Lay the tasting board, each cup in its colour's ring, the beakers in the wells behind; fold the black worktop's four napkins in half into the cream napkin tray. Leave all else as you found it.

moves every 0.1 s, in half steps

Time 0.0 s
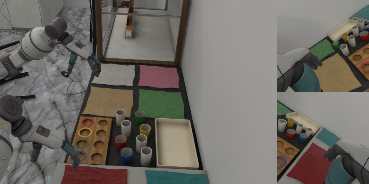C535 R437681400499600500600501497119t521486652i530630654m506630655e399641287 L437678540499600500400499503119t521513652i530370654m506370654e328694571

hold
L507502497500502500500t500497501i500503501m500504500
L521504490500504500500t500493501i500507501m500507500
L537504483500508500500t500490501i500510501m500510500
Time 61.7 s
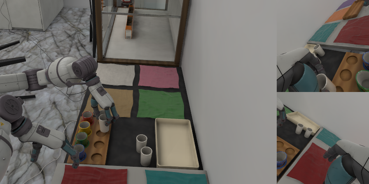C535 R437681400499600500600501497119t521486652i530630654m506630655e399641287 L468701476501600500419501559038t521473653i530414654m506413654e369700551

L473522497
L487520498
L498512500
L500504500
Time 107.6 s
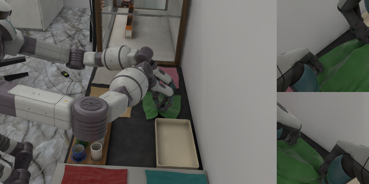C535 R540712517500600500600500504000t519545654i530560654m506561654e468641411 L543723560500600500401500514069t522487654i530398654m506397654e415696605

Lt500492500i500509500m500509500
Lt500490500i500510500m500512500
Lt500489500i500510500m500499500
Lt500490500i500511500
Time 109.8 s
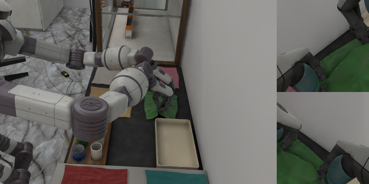C535 R540712517500600500600500504000t519545654i530560654m506561654e468641411 L544723560500600500401500514016t522457651i529430653m506411654e415696605

Lt500499500
Li500501500
Lt500498500m500502500
Li500502500
hold
Lm500502500
Lt500501500
hold
Lt500496499i500503499m500503499
Lt500492498i500505498m500504499
Li500505498
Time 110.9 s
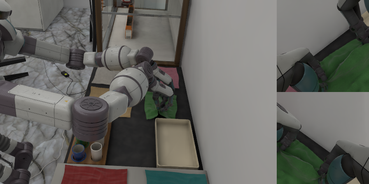C535 R540712518500600500600500504000t519545654i530560654m506561654e468641411 L543723560500600500401500514009t522453651i530434653m506415653e415696605

L500500500m500503500
Lt500495499i500504499
Li500505499m500502500
Lt500494499m500502500
Li500506498m500502500
Lt501493498i500507498m500502500
Lt500493498m500502500
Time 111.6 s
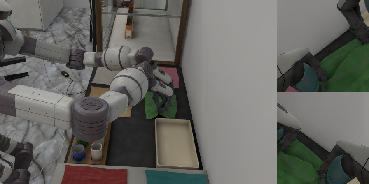C535 R540712518500600500600500504000t519545654i530560654m506561654e468641411 L543723560500600500401500514006t522452651i530434653m506418653e415696605

Lt500492498m500502500
Li499508498
Lt501488496i499510496m500502499
Lt502480492i499516493m500505498
Lt502478491i499517493m500506498
Lm500504499
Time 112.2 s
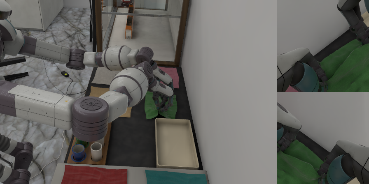C535 R540712518500600500600500504000t519545654i530560654m506561654e468641411 L543723560500600500401500514002t522452652i530435654m506425651e415696605

hold
Lt503477491m500501500
Li500518492
Lm500501500
Lt503477491m500501500
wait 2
Lt503476491i500519492
hold
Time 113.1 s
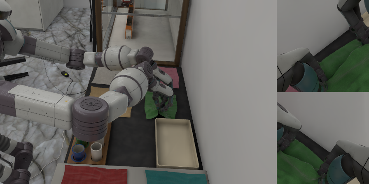C535 R540712517500600500600500504000t519545654i530560654m506561654e468641411 L543723560500600500401500514001t521452652i527434654m506428651e415696605

Lm500501500
Li503520492
hold
Li504521492m500501500
L500502502t505476490
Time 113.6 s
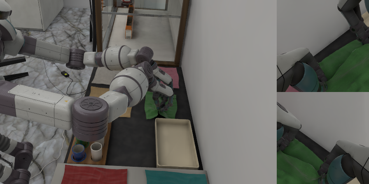C535 R540712518500600500600500504000t519545654i530560654m506561654e468641411 L543723560500600500401500514000t520452652i527434655m506429651e415696605

L500500500t504475490
L500496500m500501500
L498492500
L498488500
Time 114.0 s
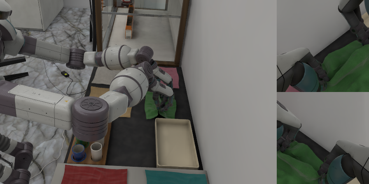C535 R540712518500600500600500504000t519545654i530560654m506561654e468641411 L543722560500600500401500514000t520448651i533435655m506429651e415696605

L500484502i495520492
L500482502m500501500
L498480502i497521491
L498478502500498500500t509477492i502523491m500502500
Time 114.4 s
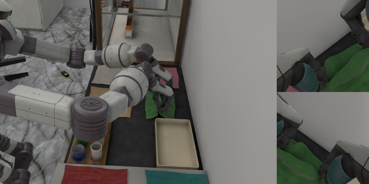C535 R540712518500600500600500504000t519545654i530560654m506561654e468641411 L543718561500600500401500514000t518447651i534437655m506429652e416694606

L498474502
L498476502m500503499
L498478502t510478491m500504498
L500486502
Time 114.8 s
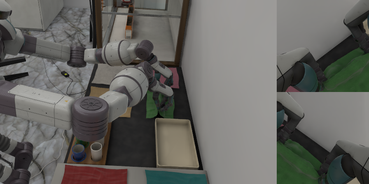C535 R540712518500600500600500504000t519545654i530560654m506561654e468641411 L543713561500600500401500513000t513446651i527435655m506429652e416693606

Li502522491
hold
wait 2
R500490500 L500490502500498500500
R500476500 L500476502
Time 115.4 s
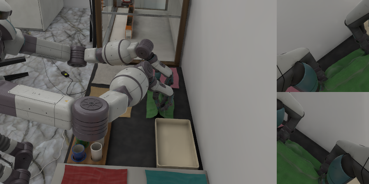C535 R540711518500600500600500505000t519545654i530560654m506561654e468641411 L543711561500600500401500513000t514446651i528436655m506429652e417692606

R502466498 L498464500
R500462498 L498460500
R500454498498498500500e500472498 L498456500
R502448498e500466498 L498448500
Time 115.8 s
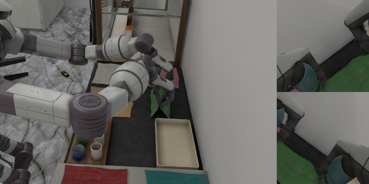C535 R540702518500600500600500505000t519545654i530560654m506561654e468637410 L543702561500600500401500512000t514446651i528436655m506429652e418689607

R502440498e500468500 L498440502
R500436498e497470494 L498436500500498500500
R503432495e497468494 L499432496
R504436487500498500500e496470491 L500434490
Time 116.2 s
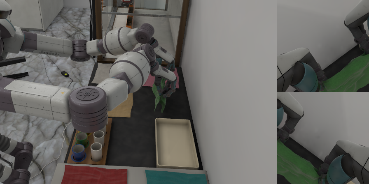C535 R541688517500600500600500506000t519545654i530560654m506561654e467630410 L542688560500600500401500512000t514446651i528436655m506429652e421682607

R507446470e492474477 L503446475
R510454455500500498500 L509454460500500498500
R512470443 L512472445
R512488435499500496500 L513488437501500496500
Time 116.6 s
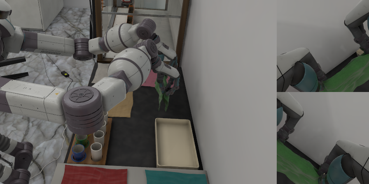C535 R543680507502600500600498506000t519545654i530560654m506561654e465626403 L544680551501600499401502512000t514446651i528436655m506429652e427678602

R514498432501500496500 L512498435
R514502432e478502445 L512500435499500496500e518496468
R514502432500500498500e476500448 L513500437
R514500432499500496500e477500451 L512500435499500496500
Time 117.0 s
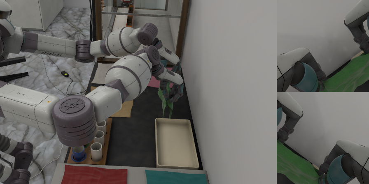C535 R545680493504600500600496506000t519545654i530560654m506561654e460627392 L547680537504600499401504511000t514446651i529436655m506429652e431677595

R513500430499500496500e474502450 L514500434
R513500430499500496500e472506448 L514500432501500496500
R513502430499500496500e473504452 L512502433499500496500
R513504430 L512504435499500496500
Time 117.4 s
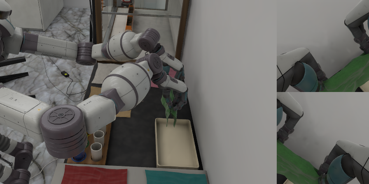C535 R548680479507600500600493506000t519545654i530560654m506561654e455627382 L550680523506600499401506511000t514446651i529436655m506429652e435676586

R514500432501500496500 L512500435499500496500
R514500432 L512500435499500496500
R513502430499500496500 L512502435499500496500
R513502430499500496500e473502462 L514502434501500496500
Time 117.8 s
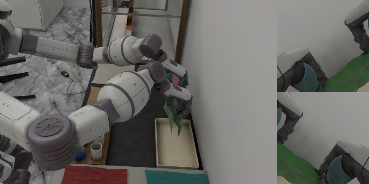C535 R551680465509600500599491506000t519545654i530560654m506561654e449629373 L552680509509600499401509511000t514446651i529436655m506429652e438676577

R514502432e468500459 L514500434501500496500
R514500432501500496500e471504463 L512500435499500496500
R513502437e471506465 L511500439499500494500
R510502443500500498500e476508472 L510506445
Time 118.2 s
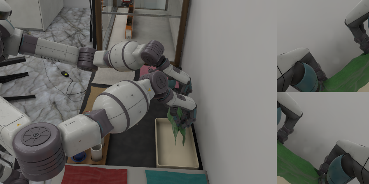C535 R553680453511599501599489506000t519545654i530560654m506561654e443630365 L555680497511599499401511511000t514446651i529436655m506429652e441674567

R511498451499500496500e479500475 L510498453e509486470
R508502456 L507502460500500498500e509480482
R508500464 L508500468e507476493
R505500471500500498500 L505500473e506478497
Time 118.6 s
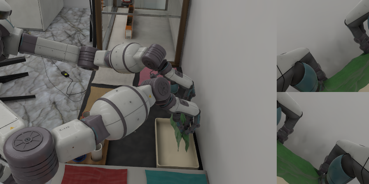C535 R556680443513599501599487506000t519545654i530560654m506561654e439630361 L557680487513599499401513511000t514446651i529436655m506429652e443670562

R504502479 L505502481500500498500e504484499
R503502485 L504500487e503486504
L503500493e502490502
Le500496502
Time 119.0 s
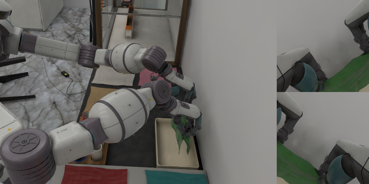C535 R556680440514599501599486506000t519545654i530560654m506561654e438630360 L557680484514599499402514511000t514446651i529436655m506429652e444667562

R500500500
hold
hold
hold
R492502500 L490502502
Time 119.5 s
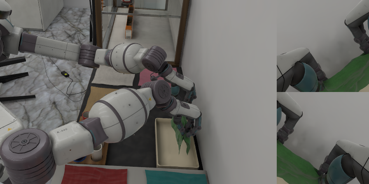C535 R556680440514599501599486506000t519545654i530560654m506561654e438630360 L557680484514599499402514511000t514446651i529436655m506429652e444666562

R482502499 L480504502
R471502499500500502500 L472504503500500502500
R465502500 L466502504
R458504502500500502500 L460504503
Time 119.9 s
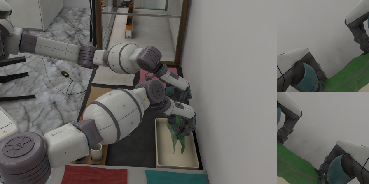C535 R551680440513599501599487506000t519545654i530560654m506561654e435631357 L552680484513599499401513511000t514446651i529436655m506429652e443669565

R454504503499500504500 L454506503501500504500
R451504501 L450506503
R451504501 L450504505501502504500
R449504501501500504500 L452504503501502504500e491512526
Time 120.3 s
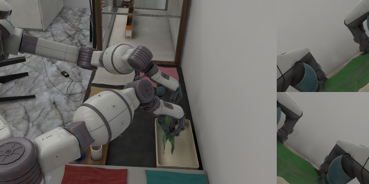C535 R539682441512599500599488506000t519545654i530560654m506561654e431632353 L541681485512599499401512511000t514446651i529436655m506429652e440674570

R449504501 L452504503499500504500
R451504501499500504500e478494482 L452506505501500506500
R451506501499500504500 L450506503501500506500
R451504501 L452506503
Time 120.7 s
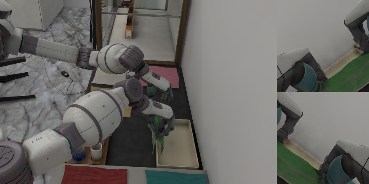C535 R529682441509600500599491506000t519545654i530560654m506561654e426631349 L530682485509600499401509511000t514446651i529436655m506429652e438677574

R451512501499500504500 L454512505501500504500
R457520500 L458520504
R468530502 L466532502501500504500
R482540501500500502500 L482542503
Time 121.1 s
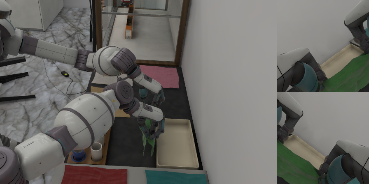C535 R521687442508600500599492506000t519545654i530560654m506561654e422633346 L522687485508600499401508511000t514446651i529436655m506429652e435682577

R498546498 L496548503e489520508
R516542499 L516542501
R530532498e514502510 L533532500
R542520498e521498516 L543520500
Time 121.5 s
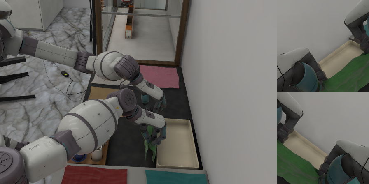C535 R523694442507600500600493506000t519545654i530560654m506561654e424635347 L525694485507600499401507511000t514446651i529436655m506429652e434685577

R549510499e524498518 L547512501
R549508499 L549506501
R548510497 L549508501
R548512497 L549510499
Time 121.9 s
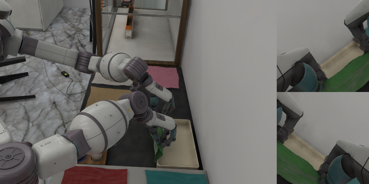C535 R535697441507600500600493506000t519545654i530560654m506561654e429635351 L536697485506600499401506511000t514446651i529436655m506429652e436682573

R548514497 L549516501
R547518499 L545520500
R542520498 L541520501
R536518499 L537518501
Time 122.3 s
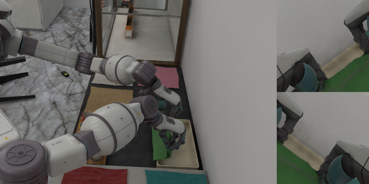C535 R544701441507600500600493506000t519545654i530560654m506561654e434637356 L545701485506600499401506511000t514446651i529436655m506429652e438681568

R530516498e515498514 L531516500
R524512498 L523512502e505492493
R518508499 L517510503
L511502502
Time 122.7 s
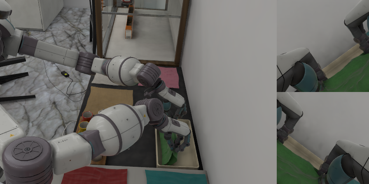C535 R549703441507600500600493506000t519545654i530560654m506561654e437636358 L550703485507600499401507511000t514446651i529436655m506429652e439679565

R502504500
hold
hold
L500502502
R502500500
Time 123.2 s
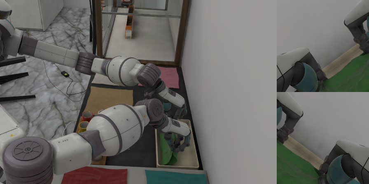C535 R549703441507600500600493506000t519545654i530560654m506561654e437636358 L550703485507600499401507511000t514446651i529436655m506429652e439679565

R506506499500500498500 L504508501500500498500
R508512499501500496500 L508512500499500496500
R512520500501500494500 L511520502499500494500
R516524499500500492500 L513522502499500492500
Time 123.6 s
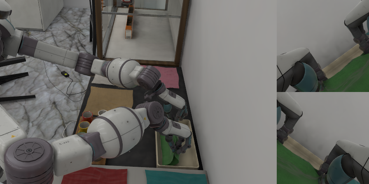C535 R551706441510599500599490506000t519545654i530560654m506561654e437638359 L552706485510599499401510511000t514446651i529436655m506429652e438681565

R518526499500500490500 L516528501498500490500
R520526498500500490500 L519530503500500490500
R524526500500500490500 L521530502500500490500
R528522499500500490500 L525524501500500488500
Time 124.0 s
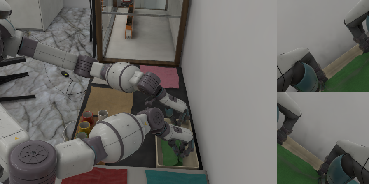C535 R555711441516599501598484506000t519545654i530560654m506561654e438641360 L555711485516599498402516511000t514446651i529436655m506429652e437684565

R528520499502500489500 L527522501498500488500
R528516499502500489500 L527518501498500490500
R526514499500500492500 L522514500499500492500
R522510498500500492500 L518510501499500494500
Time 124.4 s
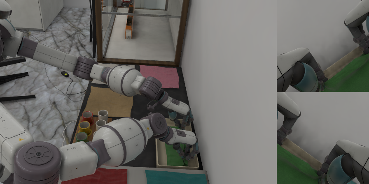C535 R562715441523597501597477506000t519545654i530560654m506561654e440644362 L562715484523597497403523511000t514446651i529436655m506429652e436686563

R516508499 L514508501499500494500
R510506500499500496500 L510506500
hold
hold
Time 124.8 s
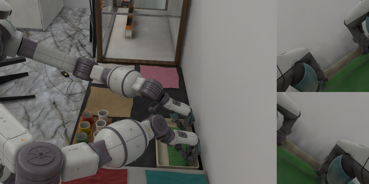C535 R564716441526597501596474506000t519545654i530560654m506561654e440646363 L563716484525597497404525511000t514446651i529436655m506429652e436687562

L500500502
hold
Rt506530489i499483492m501492496
Rt505521492i499492496m500498497 Lt509487495i501512495m501500500
Rt503504498i500509501m500510500 Lt508505500i501496498m500495501
Rt503491500i501517501m500516501 Lt507517502i500486500m500491502
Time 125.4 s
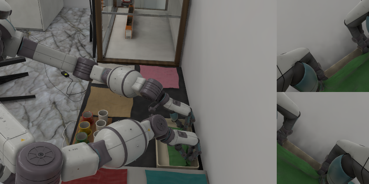C535 R564716441526597501596474506000t518547653i529564655m506565654e440646363 L563716484525597497404525511000t515446650i530435655m506427653e436687562

Rt503488501i501517501m500514501 Lt507520503i499483500m500492502
Rt501488501i501513499m500511500 Lt503515502i500486500
Rt500495500i500505499m500505500 Lt500505501i500495500
Rt500499500
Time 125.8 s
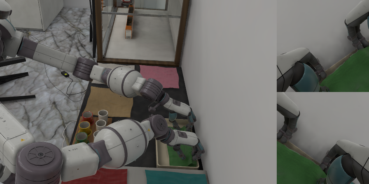C535 R564716440526597501596474506025t521535653i530581654m506581654e440646363 L563716485525597497404525511026t522466653i530418655m506420654e436687562

Li500501500
Lt500499500
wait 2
R500494500 L500494500
R500486500 L498486500e503490507
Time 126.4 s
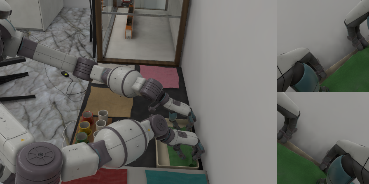C535 R564715440526597501596474506025t521535653i530581654m506581655e440645363 L563716484525597497404525511025t521465653i530419655m506420654e436687562

R498478500 L498476500
R496470501e495482493 L496470501
R492462500e497480494 L492464501
R488458500e490480488 L486458503
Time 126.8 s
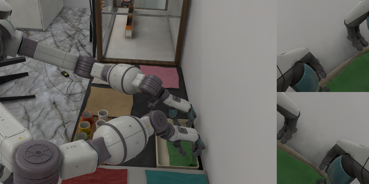C535 R563709441526597501596474506025t521535653i530581654m506581655e440642361 L563709485525597497404526511025t521465653i530419655m506420654e437684564

R478462502501500504500 L479460506501500504500
R470464504500500508500 L473464507501500508500
R466466502498500513500 L469466510502500510500
R464470505498500513500 L465470511502500512500
